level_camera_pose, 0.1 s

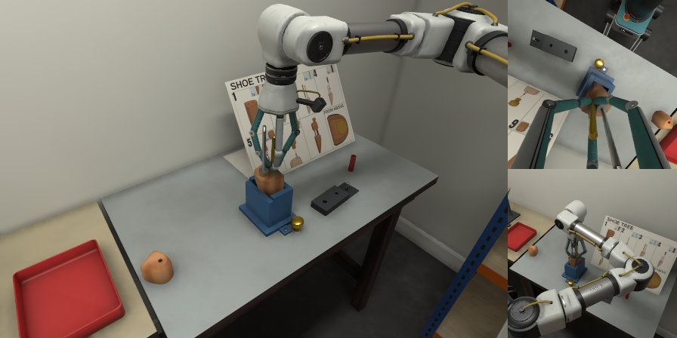R 42 422 590, -3 100 2, -84 -2 -55, 6, tips 0 -9 199, 7 5 200, -9 6 200. Base. Camera 577, 0 59 81, 100 1 0
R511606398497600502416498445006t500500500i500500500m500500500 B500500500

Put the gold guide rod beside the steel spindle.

R511606398497600502416498445008t500499500i501500500m498501500
